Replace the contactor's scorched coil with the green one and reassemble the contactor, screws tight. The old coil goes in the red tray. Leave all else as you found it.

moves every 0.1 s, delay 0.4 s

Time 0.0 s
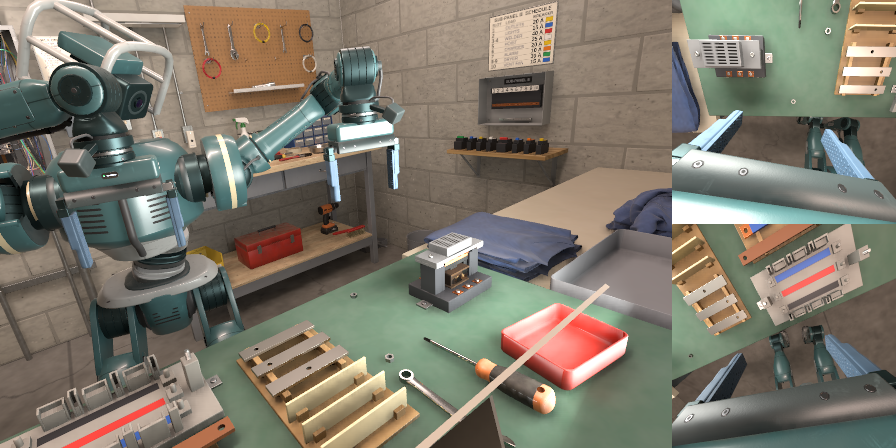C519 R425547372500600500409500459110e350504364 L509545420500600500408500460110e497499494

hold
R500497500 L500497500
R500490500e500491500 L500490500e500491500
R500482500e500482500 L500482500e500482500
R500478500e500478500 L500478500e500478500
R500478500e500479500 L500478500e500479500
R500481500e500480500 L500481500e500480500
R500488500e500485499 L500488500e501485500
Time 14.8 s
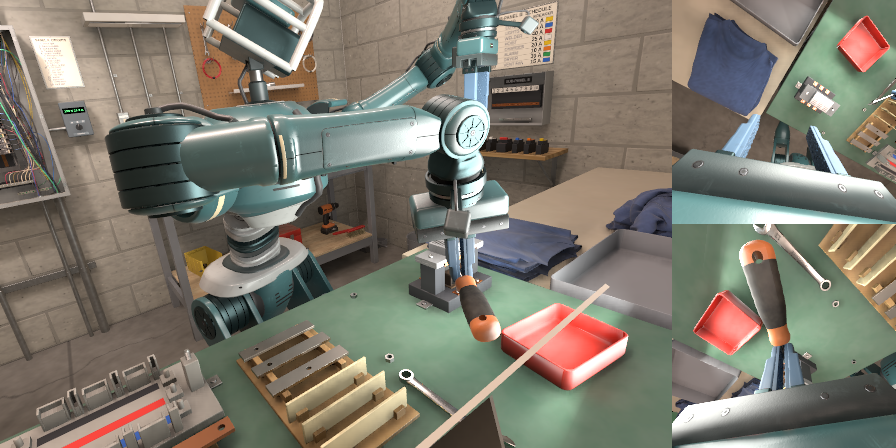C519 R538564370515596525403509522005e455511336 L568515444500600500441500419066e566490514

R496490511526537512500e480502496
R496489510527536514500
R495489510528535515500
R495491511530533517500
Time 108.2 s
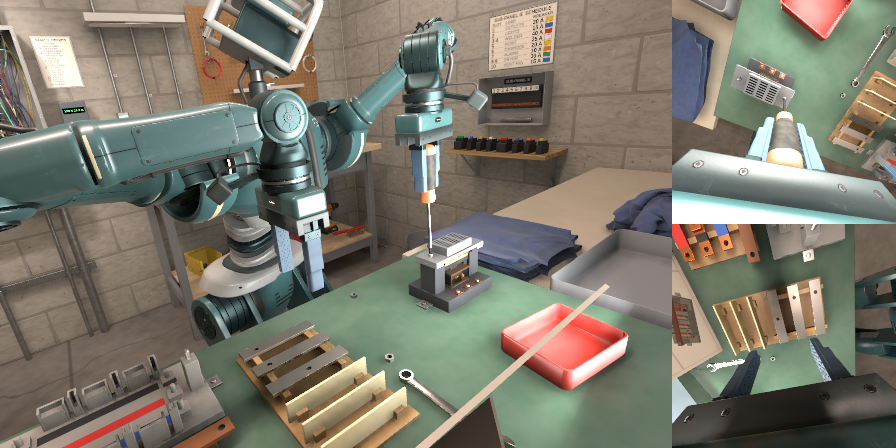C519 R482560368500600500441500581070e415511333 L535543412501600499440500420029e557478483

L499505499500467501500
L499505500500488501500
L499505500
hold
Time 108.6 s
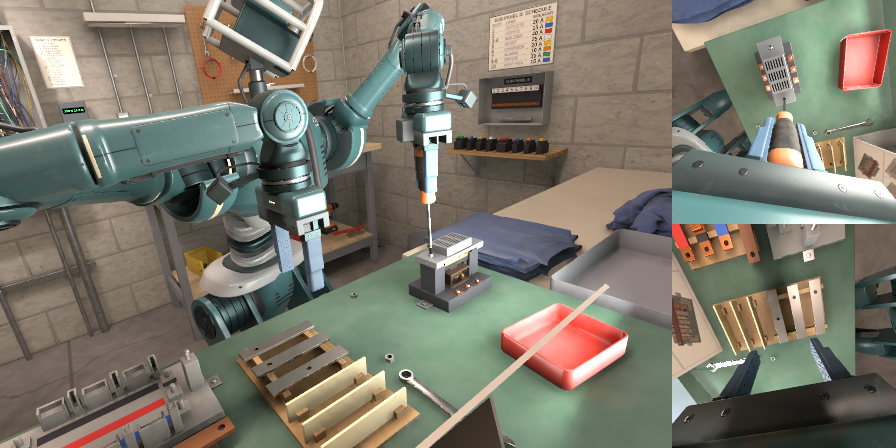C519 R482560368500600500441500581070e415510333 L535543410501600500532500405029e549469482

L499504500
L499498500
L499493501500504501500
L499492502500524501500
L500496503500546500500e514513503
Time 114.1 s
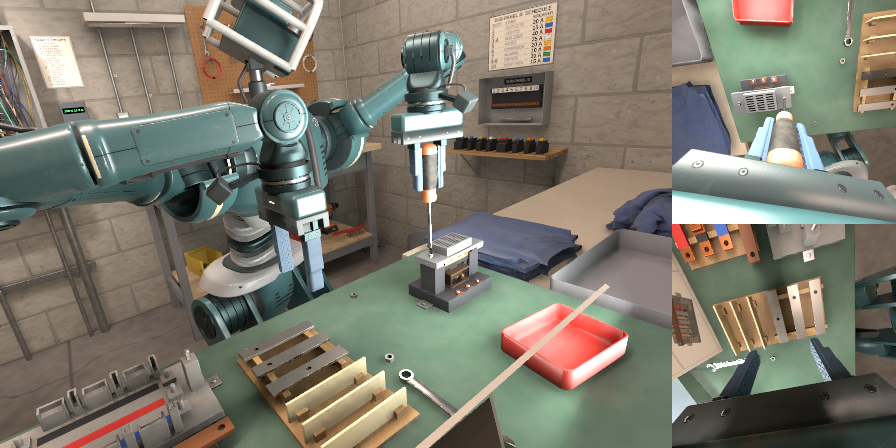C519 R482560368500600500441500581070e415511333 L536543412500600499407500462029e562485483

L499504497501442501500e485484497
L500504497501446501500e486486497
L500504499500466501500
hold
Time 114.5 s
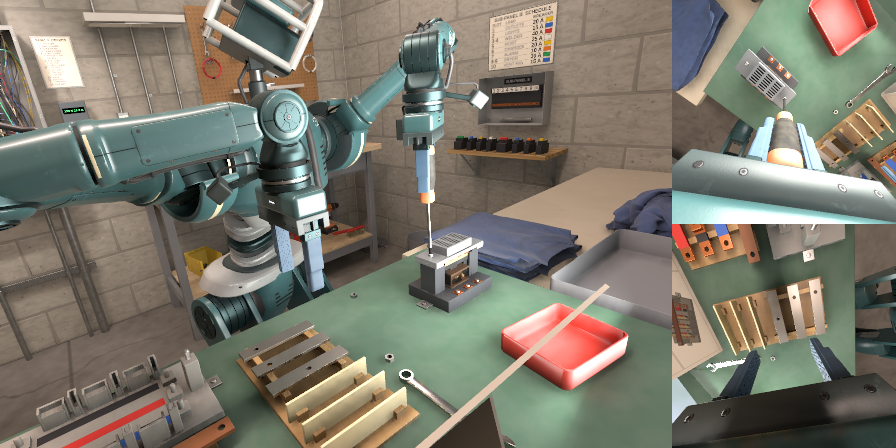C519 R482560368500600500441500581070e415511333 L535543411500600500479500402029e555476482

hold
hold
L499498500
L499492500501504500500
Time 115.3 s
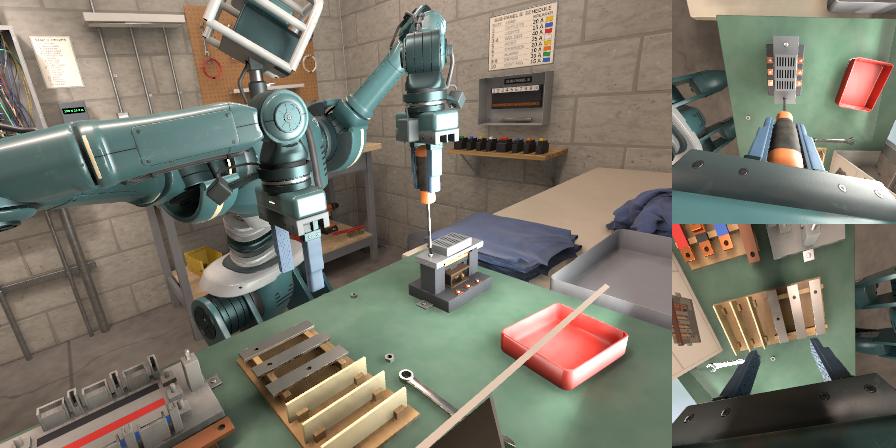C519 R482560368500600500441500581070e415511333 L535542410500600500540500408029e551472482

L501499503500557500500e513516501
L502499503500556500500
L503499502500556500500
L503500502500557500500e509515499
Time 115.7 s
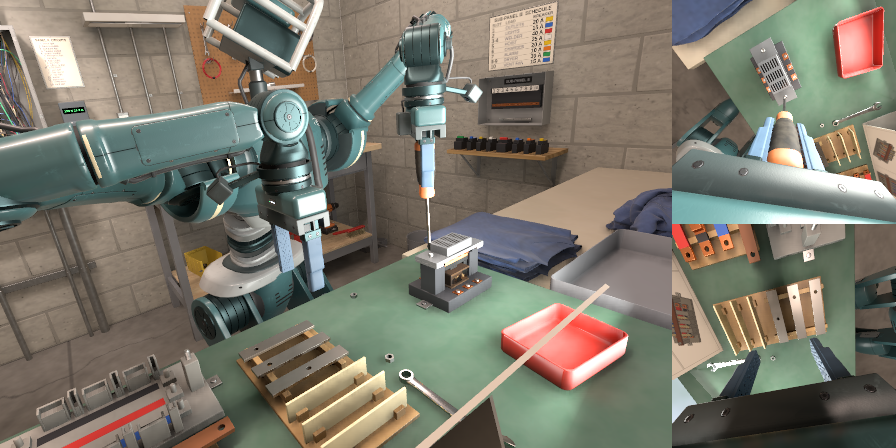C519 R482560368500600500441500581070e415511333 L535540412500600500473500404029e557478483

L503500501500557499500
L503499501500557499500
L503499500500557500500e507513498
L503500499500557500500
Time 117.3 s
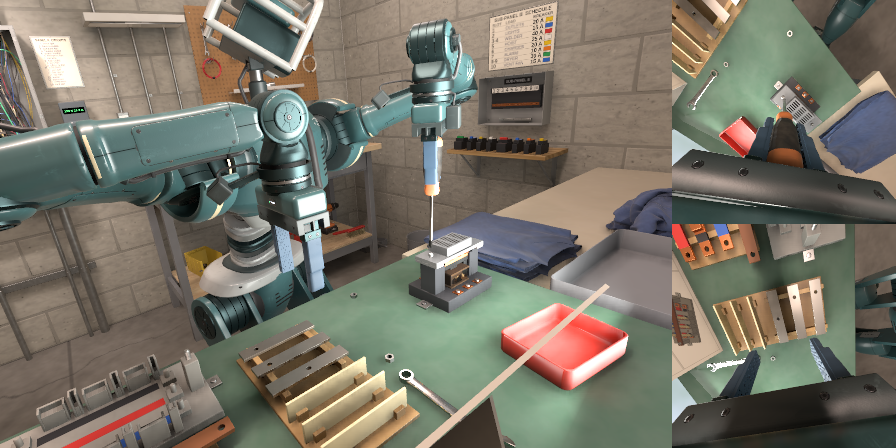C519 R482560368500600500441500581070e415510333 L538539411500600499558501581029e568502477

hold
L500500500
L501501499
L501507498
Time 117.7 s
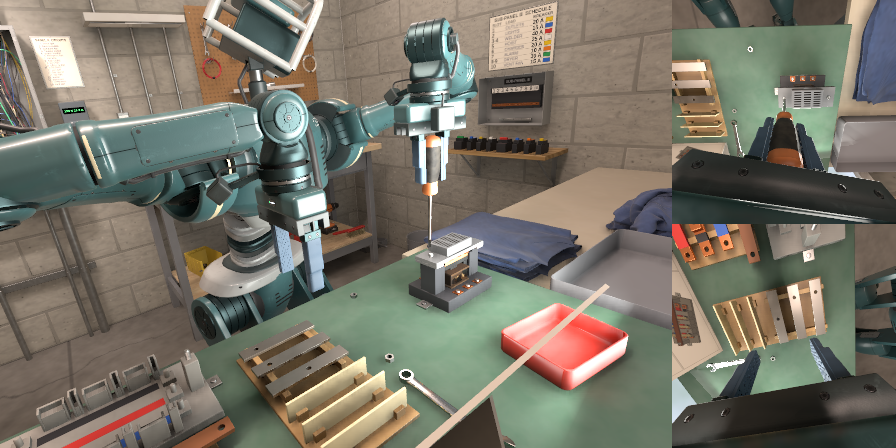C519 R482560368500600500441500581070e415511333 L537539410500600500594500534029e568501477

L501512497
L501512497
L500509499500496500500
L502506500500476500500
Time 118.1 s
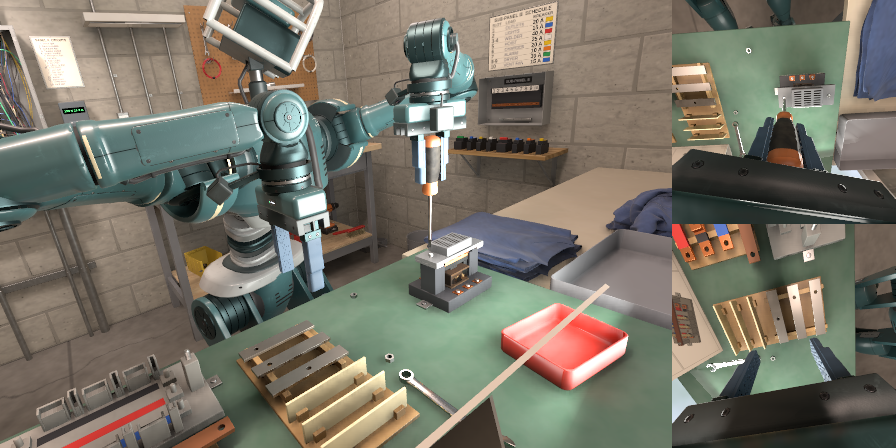C519 R482560368500600500441500581070e415511333 L537539410500600500594500533029e568501477

L503506501500454500500e500494505
L504506502500445500500e499490507
L503506503501441500500e499491507
L502505504501440500500e499491506
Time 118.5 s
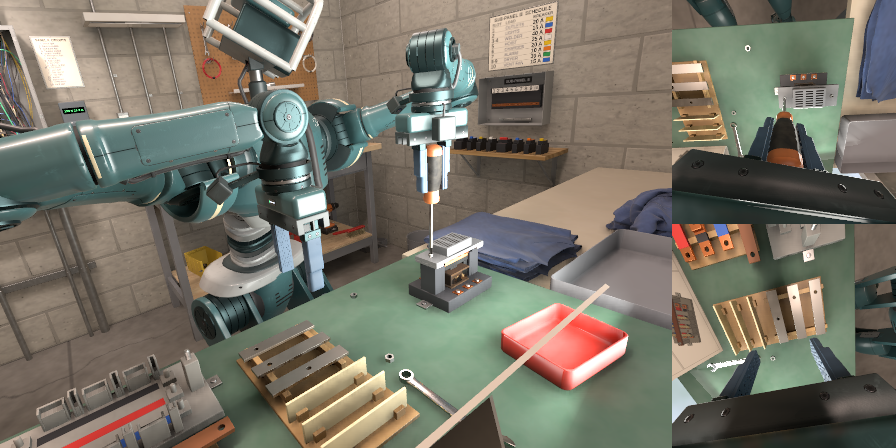C519 R482560368500600500441500581070e415511333 L537543409500600500592500540029e568503476

L502505504501438500500e499490507
L501504505501438501500e498489507
L500504505500439501500e497489507
L499503504501439500500e496488506
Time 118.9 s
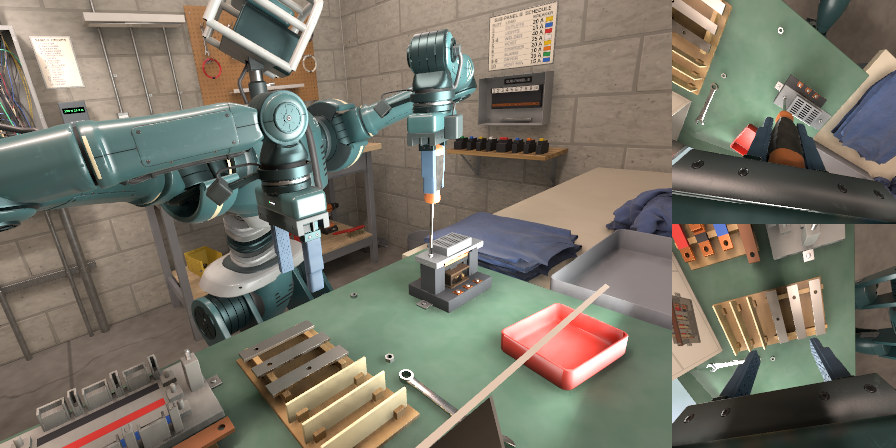C519 R482560368500600500441500581070e415511333 L538543410500600499538500593033e567498479

L499503504501439500500e495487504
L498502503501440500500e495486504
L497502502500443501500
L498502501500463500500
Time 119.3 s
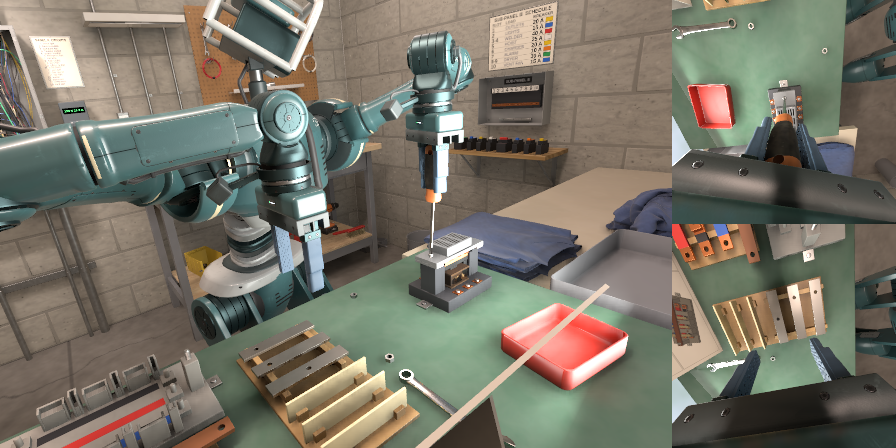C519 R482560368500600500441500581070e415511333 L538544412500600499453501588034e566493482

hold
hold
hold
L502503500500505501500
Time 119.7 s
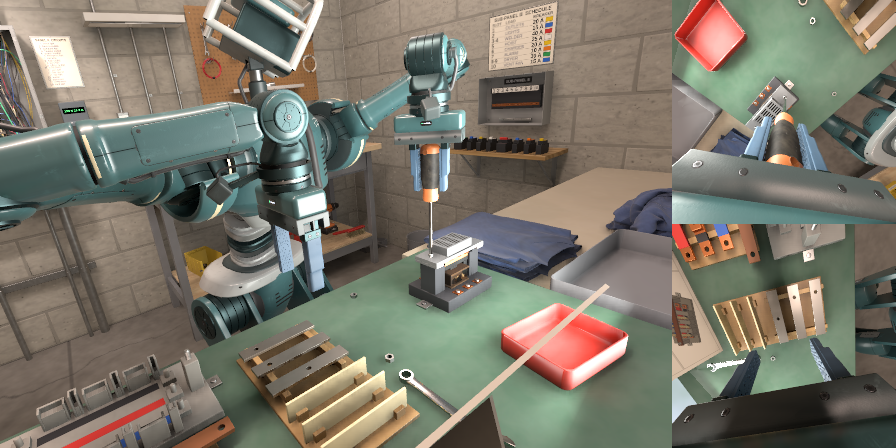C519 R482560368500600500441500581070e415510333 L537544413500600500404500528034e564488483

L502504500500514501500e502504501
L502504499500522500500e502505499
L501504498500527499500e503507497
L501504497500533500500e503509496
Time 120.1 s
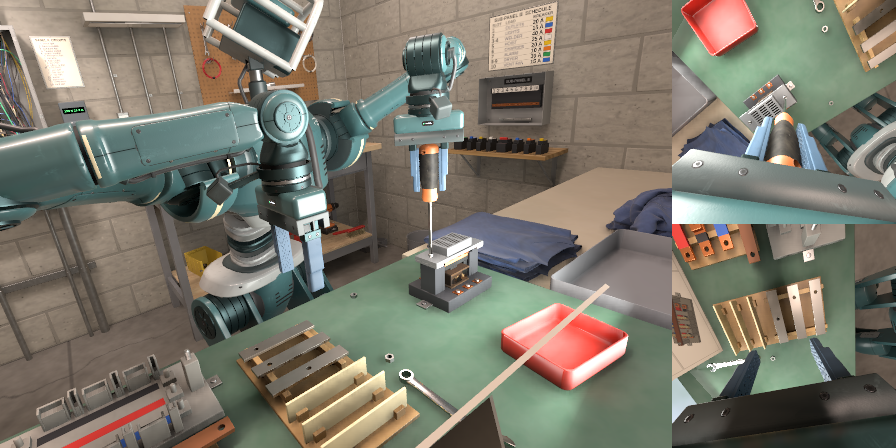C519 R482560368500600500441500581070e415510333 L537544413500600500403500525033e564489483

L500504497500539500500e503510495
L498505497500544500500e504512495
L496505497500547501500e504512495
L496505498500549502500e505514496
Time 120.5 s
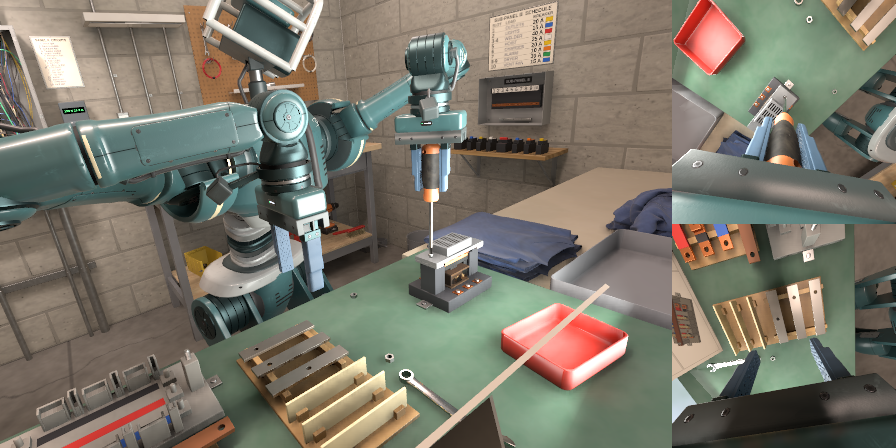C519 R482560368500600500441500581070e415510333 L537544413500600500414500551033e565490482

L495505499500551502500e506516497
L495505500500552502500e505514497
L496505501501552502500e504513497
L498505501502551502500e504514497
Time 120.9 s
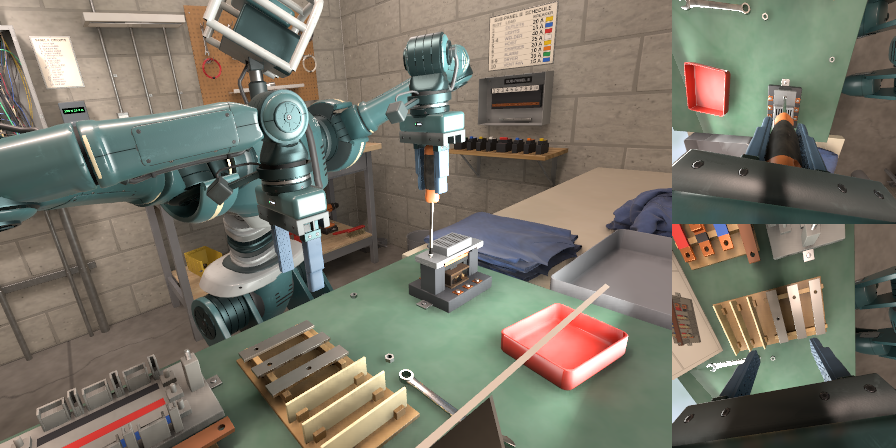C519 R482560368500600500441500581070e415511333 L537544411502600500471501596033e566495480

L500505501502552502500e504515497
L500505500502552502500e503513496
L500505500502548502500e502511496
L500505500502530501500
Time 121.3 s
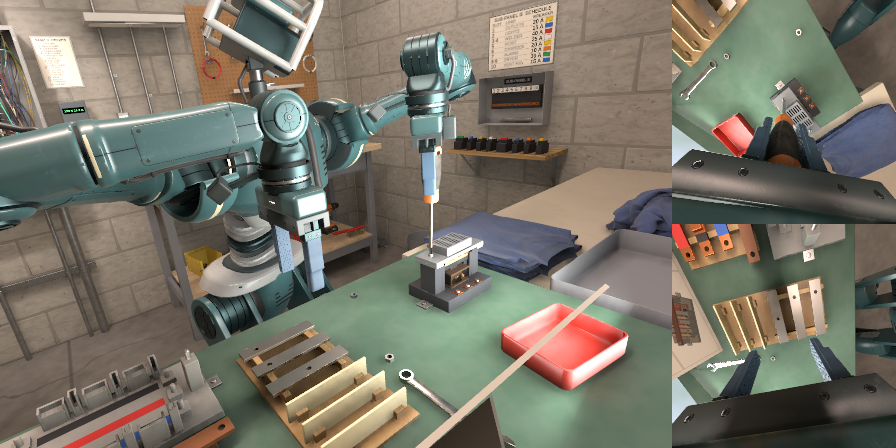C519 R482560368500600500441500581070e415511333 L536544411502600499546500589033e568500478

L500505501501511501500
hold
hold
hold
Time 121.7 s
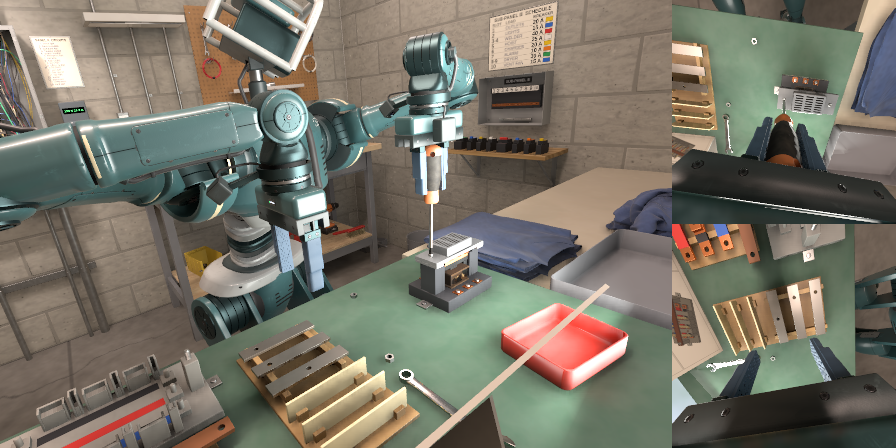C519 R482560368500600500441500581070e415511333 L537544410501600499591500542033e569503478

L500504500
L500502499
L500497499
L500493499501496500500
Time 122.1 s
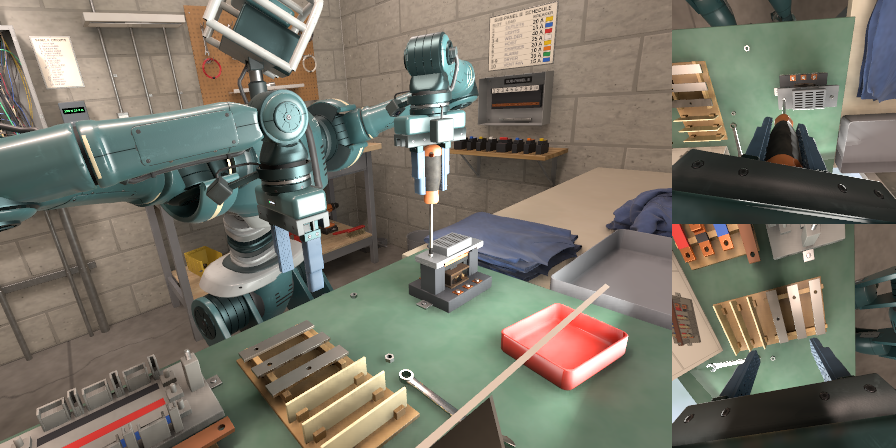C519 R482560368500600500441500581070e415511333 L537544410500600499594500533033e569504478

L500492500500478500500
L500495501500459500500
L501497501500451500500e498488505
L501498501500450500500
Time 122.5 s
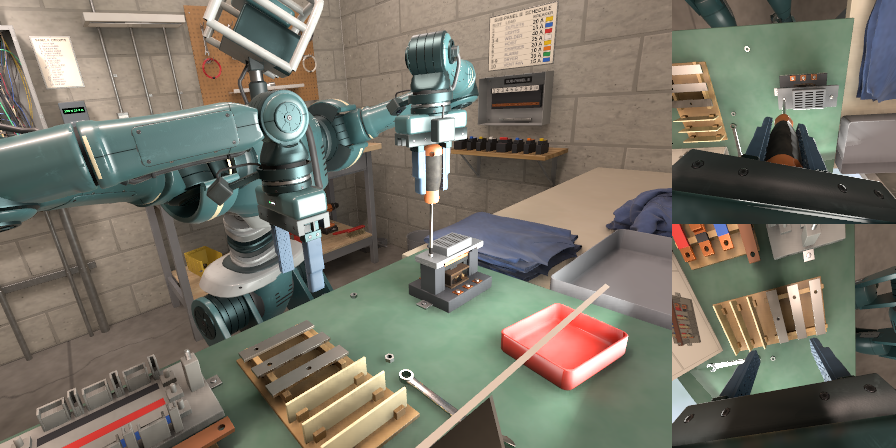C519 R482560368500600500441500581070e415511333 L537542410500600500593500535033e568503477

L500498502500449500500e497487505
L500498502501449500500
L499497502501449500500
L499498502500452500500e496488504
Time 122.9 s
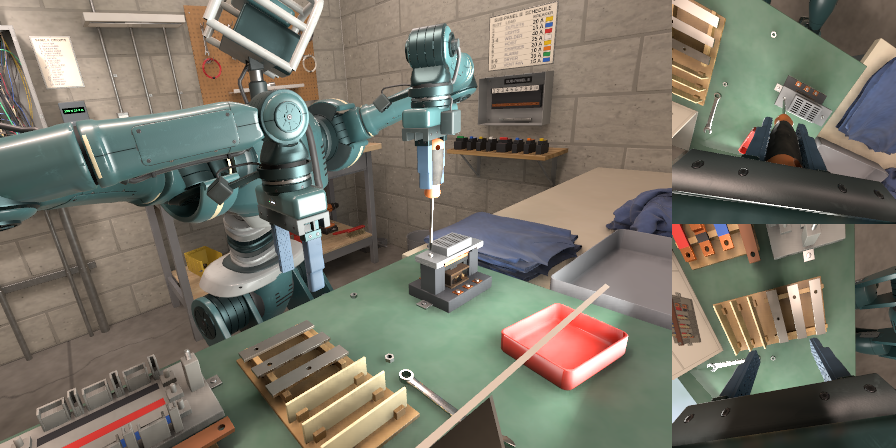C519 R482560368500600500441500581070e415510333 L537541410500600499550501587033e567499478

L500499501500471500500
L500499500500491500500
hold
L500500500500500500500
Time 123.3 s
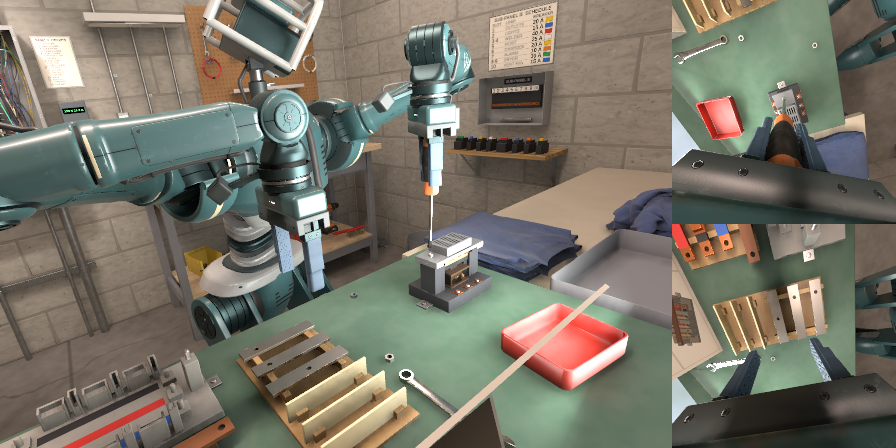C519 R482560368500600500441500581070e415510333 L537540411500600500475500597033e566493480

L500501500
L501507500
L501512500
L501512500
L501509500500504500500
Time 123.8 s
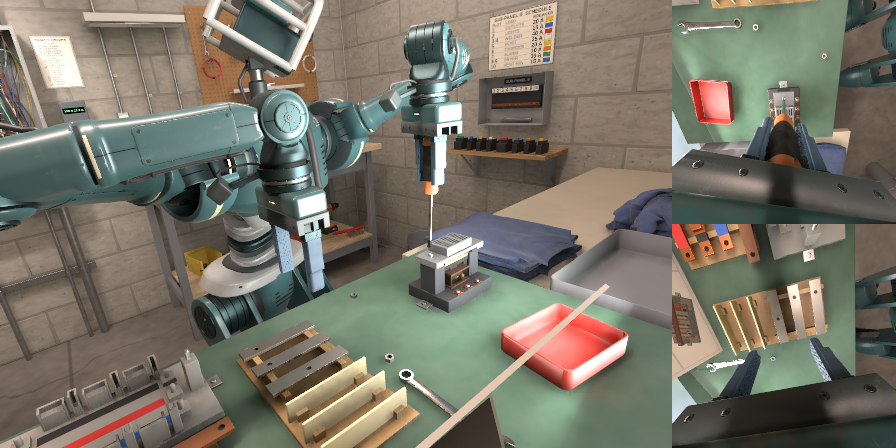C519 R482560368500600500441500581070e415510333 L537540411500600500467500594033e566493480

L500506500500523500500
L500506499500543500500e503510498
L500506498500552500500e502509497
L500506498500554500500
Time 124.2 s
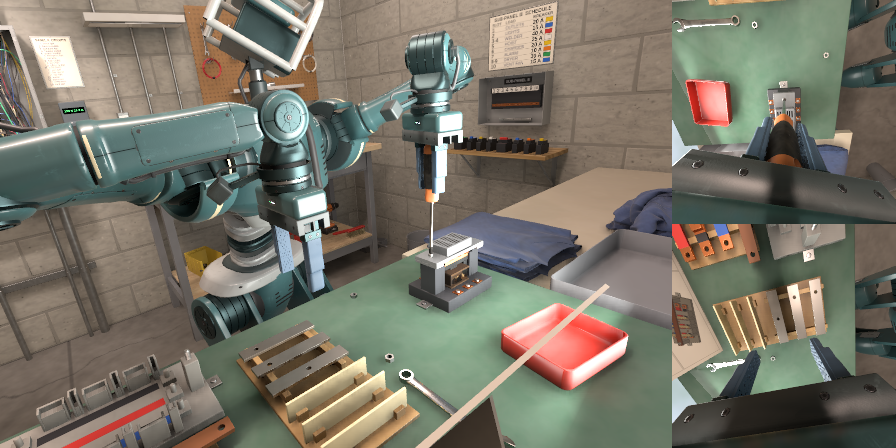C519 R482560368500600500441500581070e415510333 L537544411500600500467500594033e566495480

L500506499500554500500
L500506499500554500500e503513496
L499506499500554500500e502511496
L499506499501551500500e502511495
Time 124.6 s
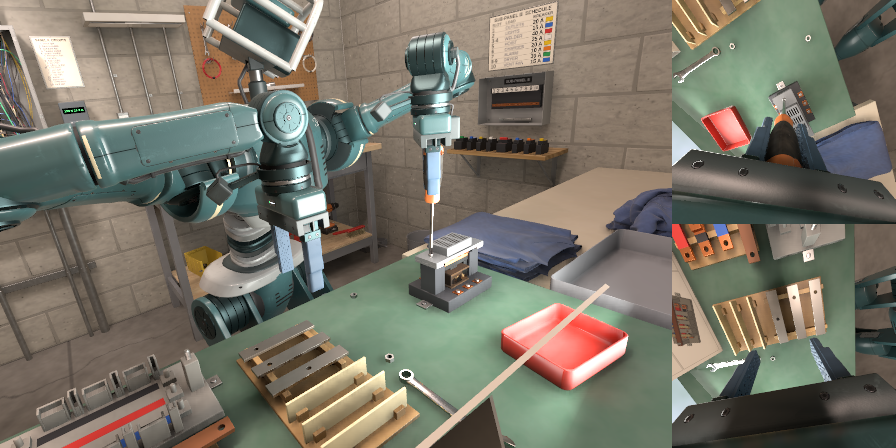C519 R482560368500600500441500581070e415511333 L537544411500600500520500598033e567497479

L499506499501532500500
L500506500
L500506500500502501500
hold
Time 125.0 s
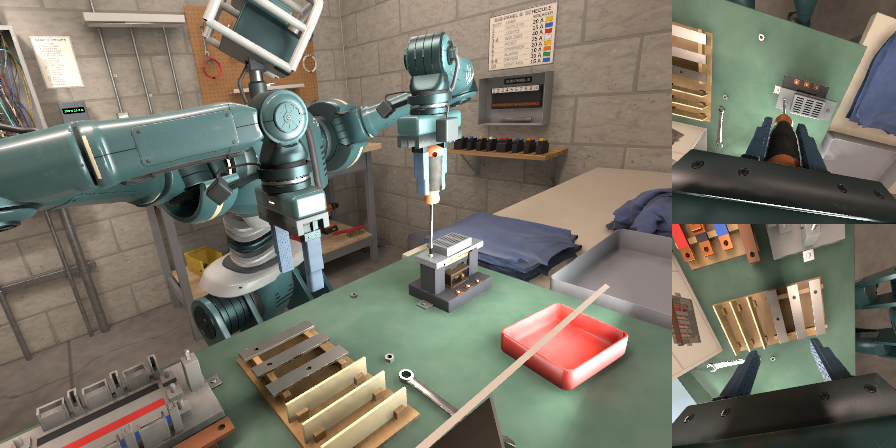C519 R482560368500600500441500581070e415511333 L537544410500600499590500544033e568503477

L500506500
L500506500501497500500
L501506500501478500500
L501506501500457501500e500496504
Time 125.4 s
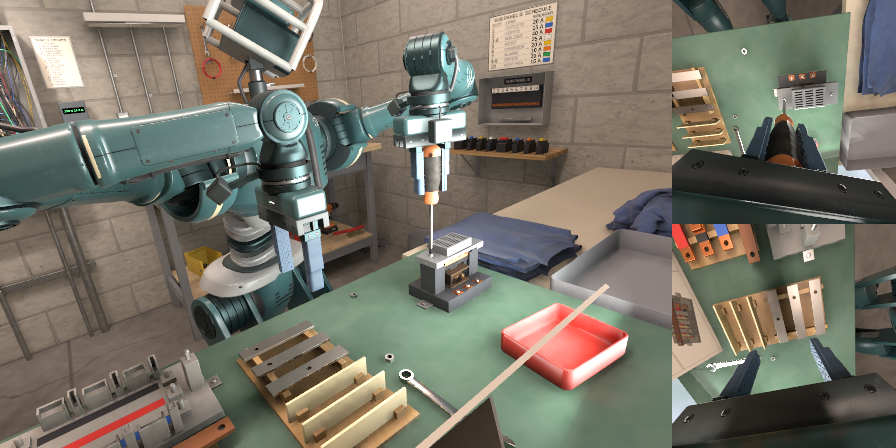C519 R482560368500600500441500581070e415511333 L537544410500600499596500527033e569503477

L502506501500448501500e499492505
L501506501501446500500e498491504
L501506501501446500500e498491504
L501505502501445500500e498491504
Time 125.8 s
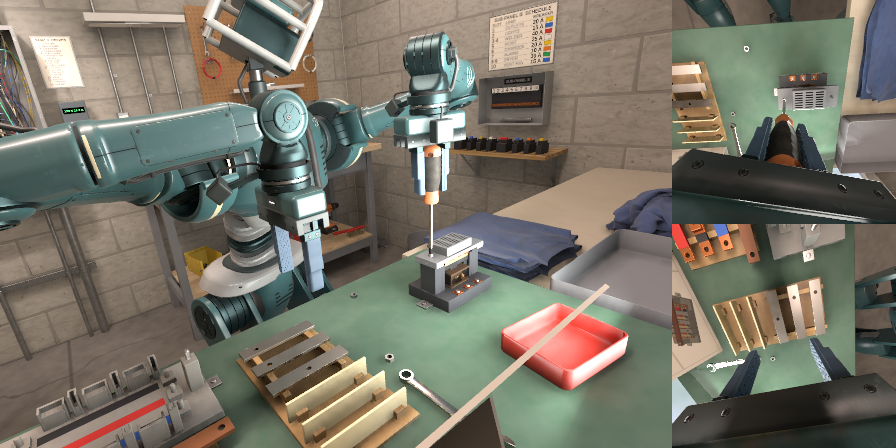C519 R482560368500600500441500581070e415511333 L537544410500600500592500540033e568503477

L501505502500445500500e498491504
L500505502500446500500e498491505
L500505501501446500500e497490503
L499505501501446500500e496489502
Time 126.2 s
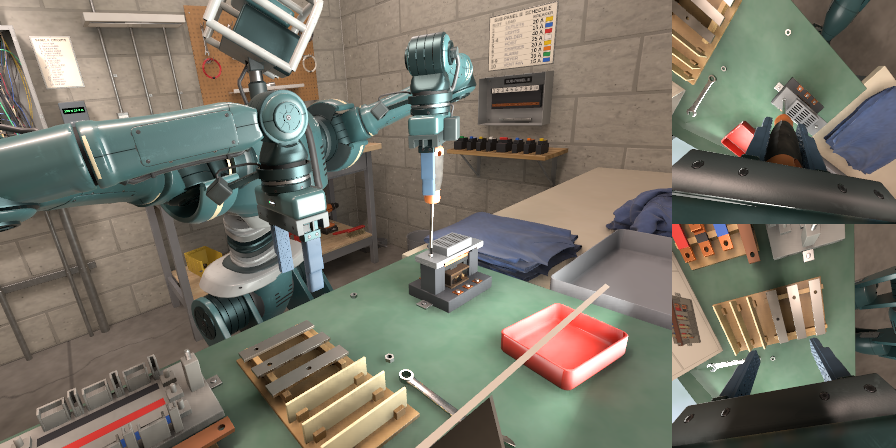C519 R482560368500600500441500581070e415511333 L537544411500600500525500597033e567497479

L499505501501446500500e495488503
L499505501500446500500e495489503
L499505501500446500500e494488502
L499505500501446500500e493487501
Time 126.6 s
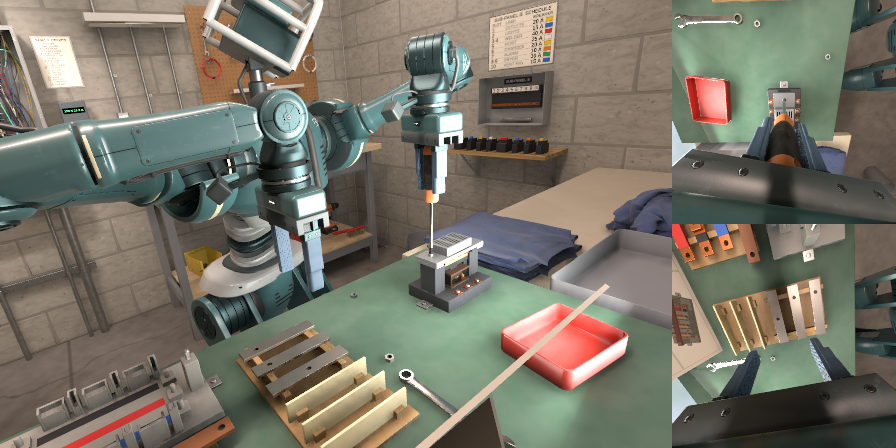C519 R482560368500600500441500581070e415510333 L537544411500600500445500584033e566492481

L498505500501446500500e492487501
L498505500500446500500e492487501
L499505500500446500500e491486500
L499505499501446501500e490486499
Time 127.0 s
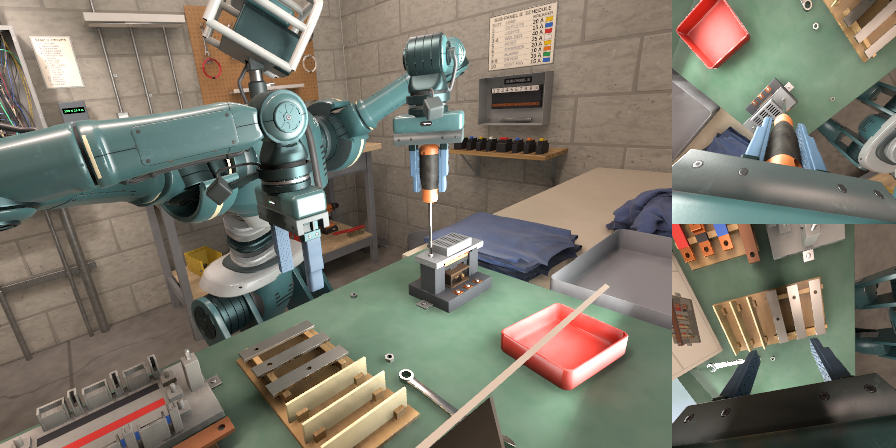C519 R482560368500600500441500581070e415511333 L536544412500600499401500517033e563486482

L499505499501446501500e489486499
L499504499500446500500e488486499
L499504499500446500500e487486498
L499504498501446500500e486485497
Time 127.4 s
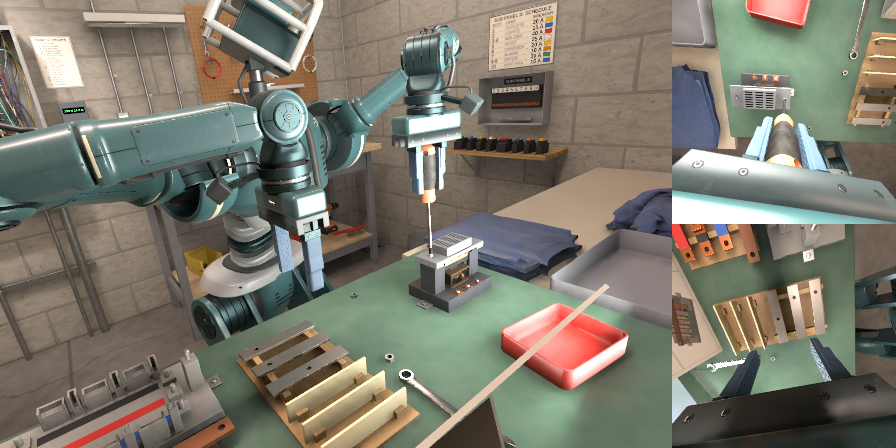C519 R482560368500600500441500581070e415511333 L536544411500600500420500439033e558480482

L500504498501446501500e485485497
L500504499500450500500e485486498
L500504499500468500500e491492499
hold
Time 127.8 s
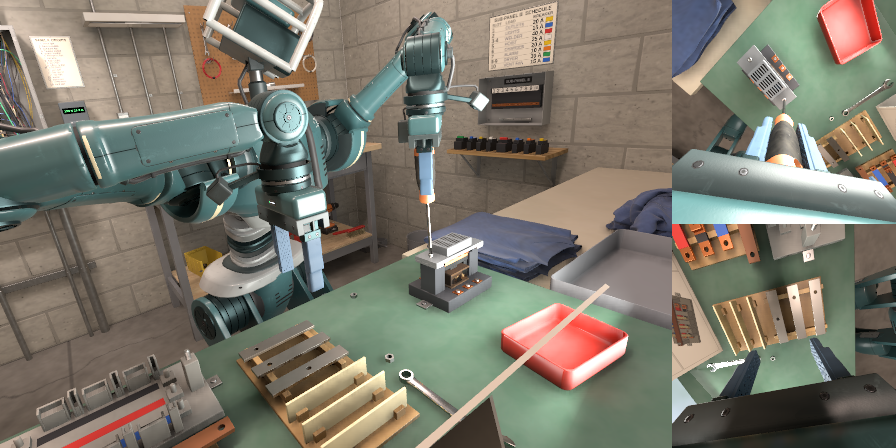C519 R482560368500600500441500581070e415511333 L535544411500600500480500402033e554475482

L500504500
hold
hold
L500500500
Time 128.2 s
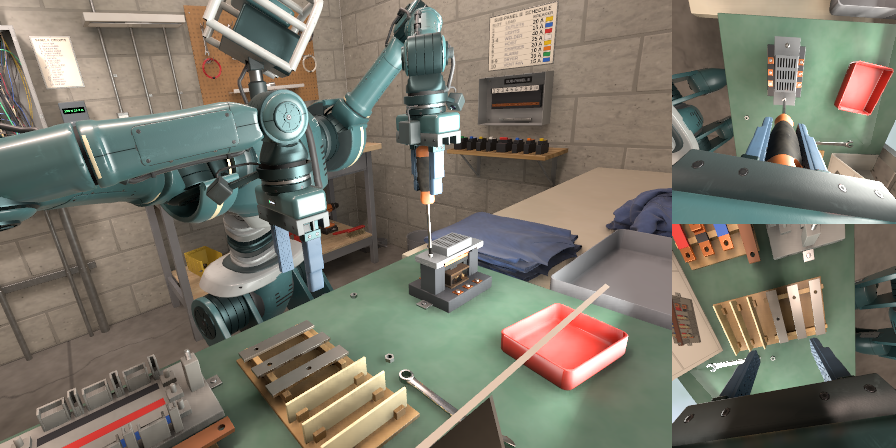C519 R482560368500600500441500581070e415511333 L535544410500600500547500412033e548469481

L500496500
L500492500
L500491500500501500500
L500493500500507500500
L500494501500516500500
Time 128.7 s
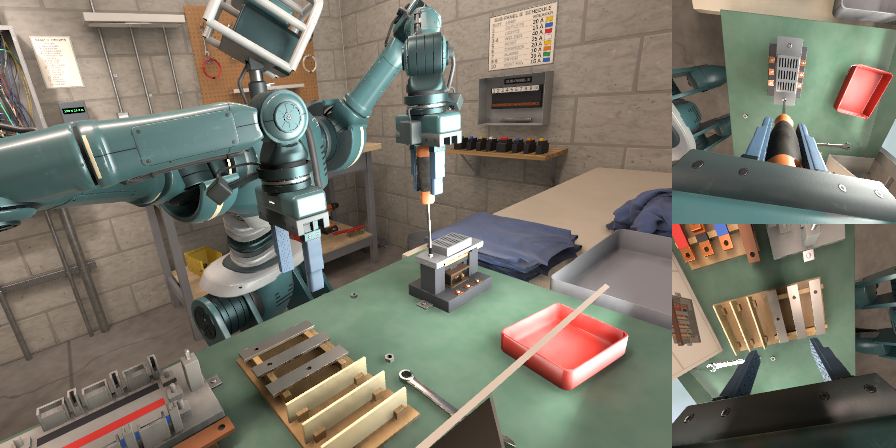C519 R482560368500600500441500581070e415511333 L535544410500600500547500412033e548469481

L500494502500526500500
L501494502500535500500e509507503
L505496504500544500500e512510505
L509499507500550500500e516515508
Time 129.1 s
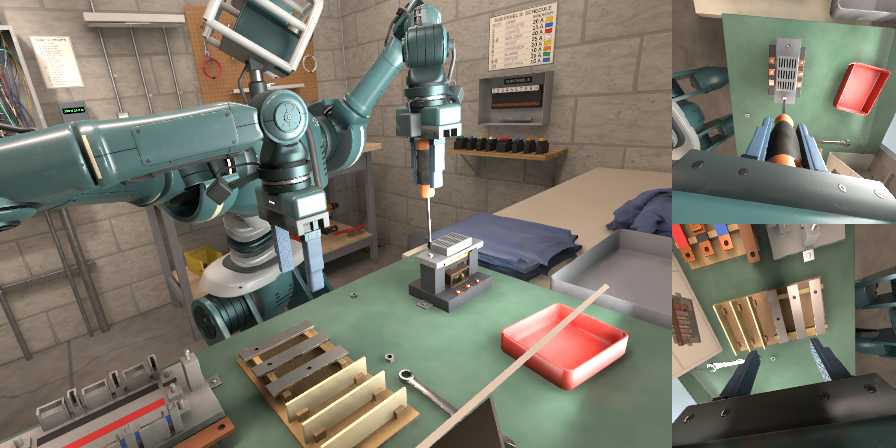C519 R482560368500600500441500581070e415511333 L535540410500600500540500408033e549469483

L511501509500553500500e518518509
L512500509500554500500e517518508
L512500508500554500500e515517508
L511501508500554500500e514517507
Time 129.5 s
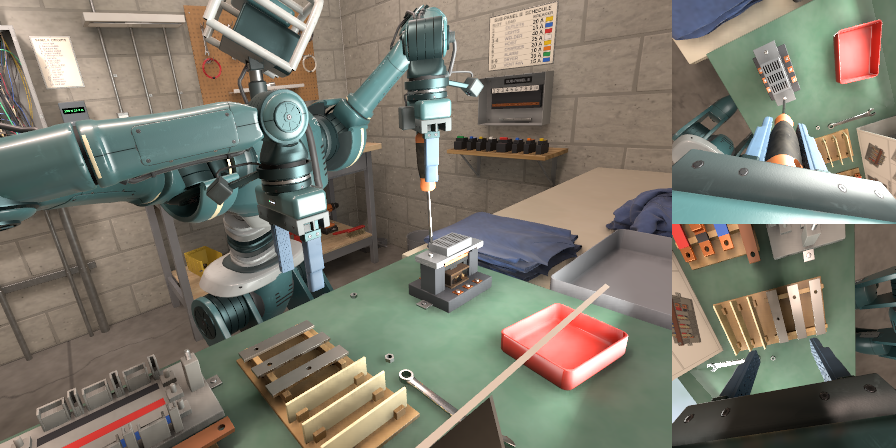C519 R482560368500600500441500581070e415511333 L537538412500600500482500402033e555474485

L511501508500554499500e513517507
L512500508500554499500e511516508
L512500508500555500500e510515508
L511500508500555500500e510515508
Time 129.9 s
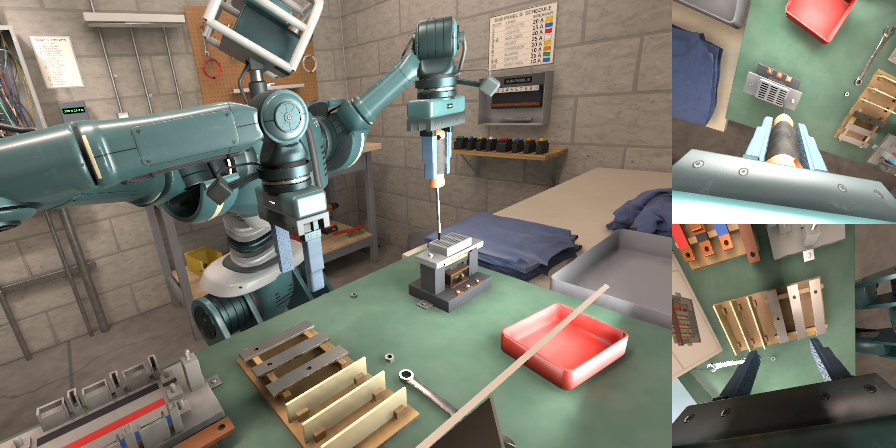C519 R482560368500600500441500581070e415511333 L542538416500600500416500447033e562482489

L510501508500554500500e508514506
L510501506500554500500e507514505
L511500506500555500500e507514505
L511500506500555500500e506513505
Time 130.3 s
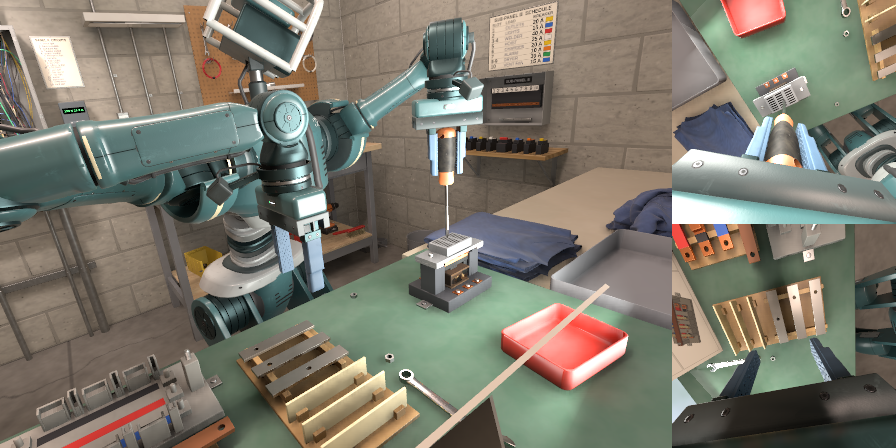C519 R482560368500600500441500581070e415510333 L547538419500600500404500527033e567489493

L510501506500554500500e505512505
L510501506500554499500e505512505
L510500506500554500500e505511505
L509500506500552500500e504510505
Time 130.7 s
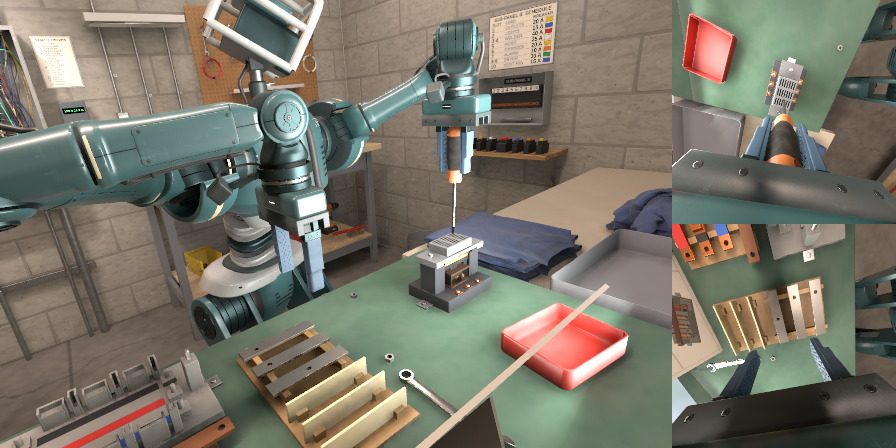C519 R482560368500600500441500581070e415511333 L552539422500600500456500590033e570496495

L508500505500547500500e503509504
L507500504500540500500e503509504
L506500503500529500500e502506503
L504500502500520500500e501503502
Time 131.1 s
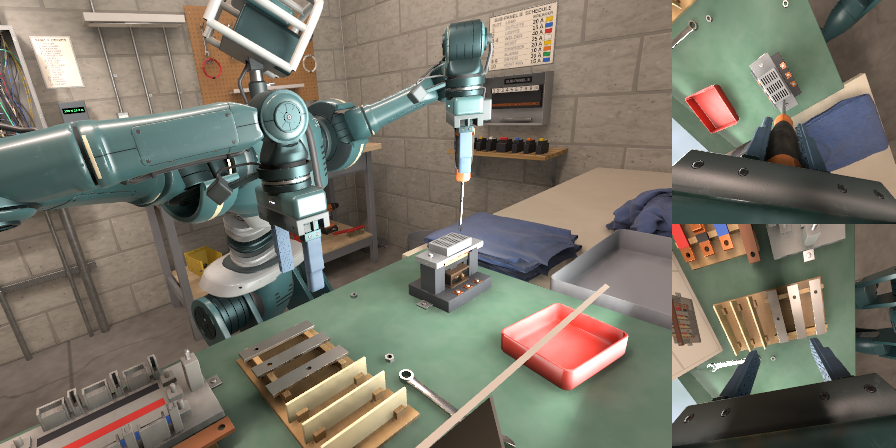C519 R482560368500600500441500581070e415511333 L556539425500600500535500594033e572501497

L502500501500510500500
L500500500500503500500
hold
hold
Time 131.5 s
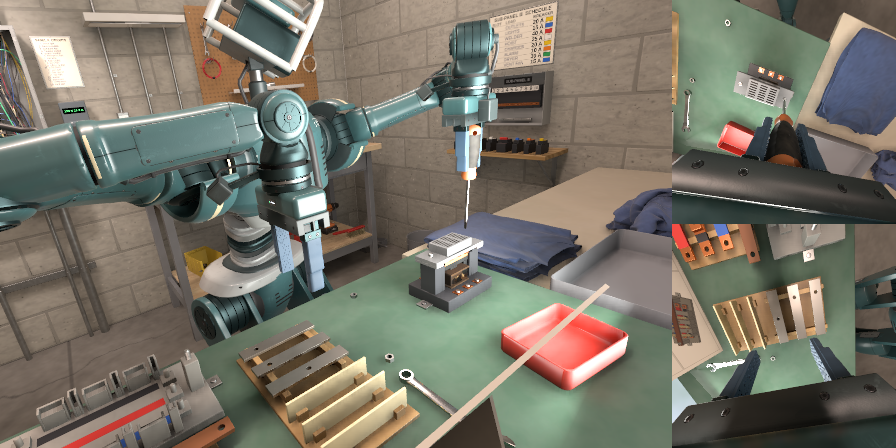C519 R482560368500600500441500581070e415511333 L559539427500600500578500562033e572503499

hold
L500505498
L500510497
L500512497
L500511499499500500500
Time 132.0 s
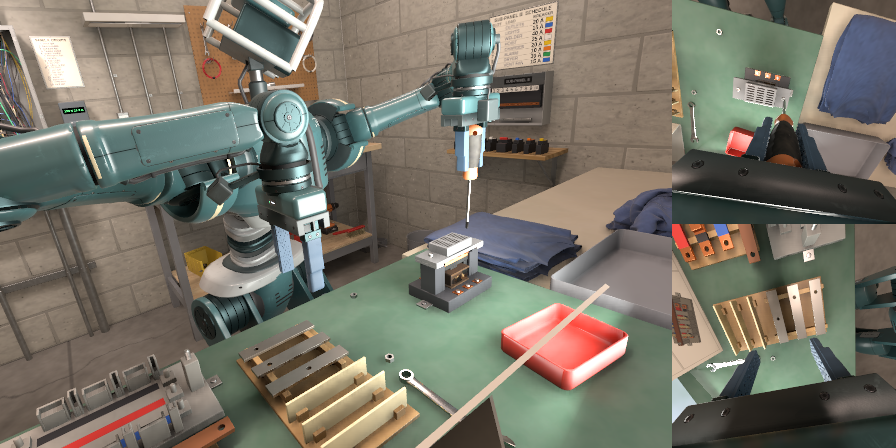C519 R482560368500600500441500581070e415511333 L559539427500600500582500557033e572503499

L500510500
L501509501500496500500
L501508500500476500500
L502508501500454501500e499496504
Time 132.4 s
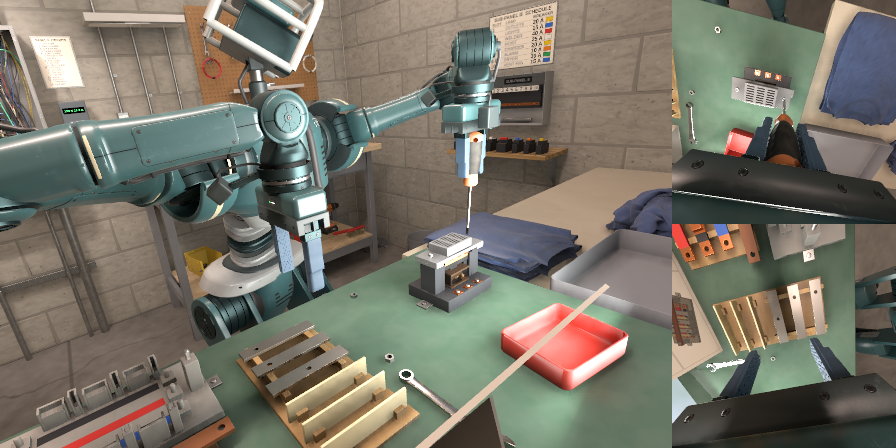C519 R482560368500600500441500581070e415511333 L559543426500600500582500557033e573506498

L502508501500445501500e499495505
L501508502500443500500e499496504
L501507502500443500500e498494503
L501507502500442501500e498494504
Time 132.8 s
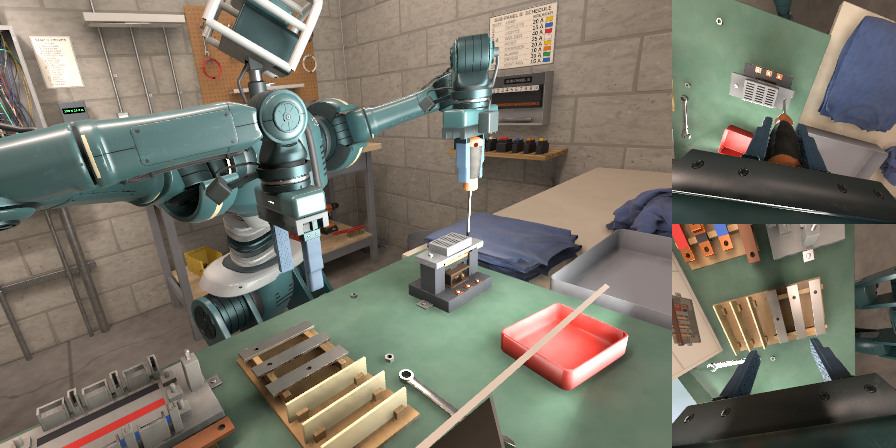C519 R482560368501600500441500581070e415511333 L559544426501600500565500576033e573505499

L500507502500442501500e498494503
L499506502501442500500e498494502
L499506501501442500500e498494502
L499506501501442500500e498493502
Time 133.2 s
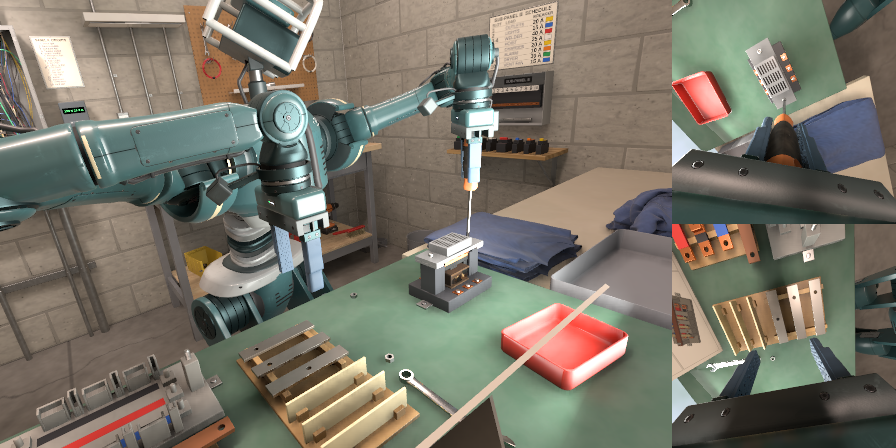C519 R482560368500600500441500581070e415511333 L560544427501600499496501600033e572502500

L499506501500442501500e497492502
L498506501500443501500e497492502
L498506500501443500500e497492500
L498506499501443501500e497492499
